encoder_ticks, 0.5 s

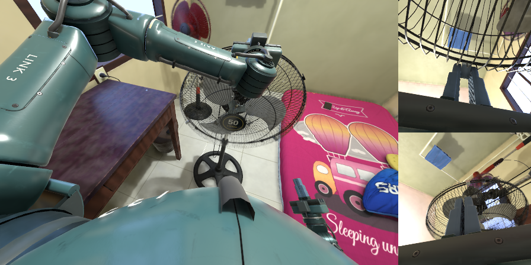R joints -13 34 -17 64 19 57 -47, 416 -362 660, 95 26 19, 4 50 -87, 3. L joints 110 7 -106 100 15 -85 106, 585 -49 1121, 100 -5 2, 5 100 1, 14. Torso joints 320. Base. Head 11 49. Camera 106 16 1246, 65 13 -75, 20 -98 0
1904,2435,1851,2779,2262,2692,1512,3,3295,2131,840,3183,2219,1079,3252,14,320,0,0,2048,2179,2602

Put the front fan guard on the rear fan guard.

1903,2435,1851,2780,2262,2692,1511,6,3289,2130,839,3160,2209,1099,3247,4,321,0,0,2048,2179,2600
